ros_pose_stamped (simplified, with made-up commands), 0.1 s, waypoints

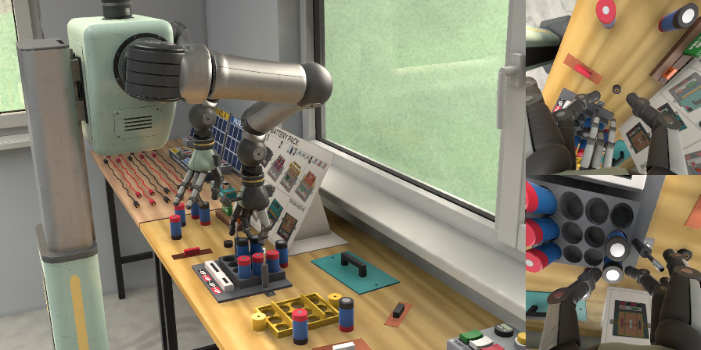R 366 57 78, -1 -1 -100, -25 97 0, 34, tips 0 -27 145, 23 78 145, 0 24 147, -23 80 145. L 298 241 143, 0 0 -100, 86 51 0, 38, tips 0 29 145, 23 -103 129, 0 -27 147, -23 -101 130. Base. Camera -214 -1481 754, 35 89 -29, 92 -38 -4
right_pose: {position: {x: 0.3660, y: 0.0565, z: 0.0782}, orientation: {x: 0.126, y: -0.992, z: 0.003, w: 0.004}}
right_gripper: {position: 0.0338}
right_thumb: {thumb_x: 0.0000, thumb_y: -0.0270, thumb_z: 0.1449}
right_index: {index_x: 0.0230, index_y: 0.0775, index_z: 0.1452}
right_middle: {middle_x: 0.0000, middle_y: 0.0245, middle_z: 0.1465}
right_ring: {ring_x: -0.0230, ring_y: 0.0800, ring_z: 0.1446}
left_pose: {position: {x: 0.2978, y: 0.2412, z: 0.1432}, orientation: {x: -0.496, y: -0.868, z: -0.001, w: 0.000}}
left_gripper: {position: 0.0380}
left_thumb: {thumb_x: 0.0000, thumb_y: 0.0287, thumb_z: 0.1452}
left_index: {index_x: 0.0230, index_y: -0.1025, index_z: 0.1293}
left_middle: {middle_x: 0.0000, middle_y: -0.0270, middle_z: 0.1467}
left_ring: {ring_x: -0.0230, ring_y: -0.1013, ring_z: 0.1304}
base: {forward: 0.0000, left: 0.0000, turn_left: 0.000}

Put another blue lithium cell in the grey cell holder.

right_pose: {position: {x: 0.3657, y: 0.0567, z: 0.0772}, orientation: {x: 0.126, y: -0.992, z: -0.004, w: 0.002}}
right_gripper: {position: 0.0379}
right_thumb: {thumb_x: 0.0000, thumb_y: -0.0294, thumb_z: 0.1449}
right_index: {index_x: 0.0230, index_y: 0.0774, index_z: 0.1453}
right_middle: {middle_x: 0.0000, middle_y: 0.0264, middle_z: 0.1465}
right_ring: {ring_x: -0.0230, ring_y: 0.0796, ring_z: 0.1448}
left_pose: {position: {x: 0.2967, y: 0.2411, z: 0.1431}, orientation: {x: -0.493, y: -0.870, z: 0.000, w: -0.002}}
left_gripper: {position: 0.0381}
left_index: {index_x: 0.0230, index_y: -0.1024, index_z: 0.1299}
left_ring: {ring_x: -0.0230, ring_y: -0.1028, ring_z: 0.1290}
base: {forward: 0.0006, left: 0.0000, turn_left: 0.000}
